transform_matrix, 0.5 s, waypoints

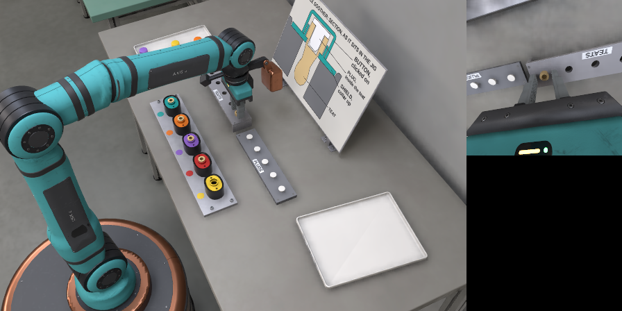R 521 278 905, 0 -1 -100, -28 96 -1, 30. Camera 407 -778 2003, 6 63 -78, 99 -13 -4
matrix: -0.960 -0.279 0.004 0.521 -0.279 0.960 -0.007 0.278 -0.001 -0.008 -1.000 0.905; gripper: 0.030

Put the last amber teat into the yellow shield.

matrix: -0.960 -0.279 0.006 0.521 -0.279 0.960 0.002 0.278 -0.007 0.000 -1.000 0.902; gripper: 0.000
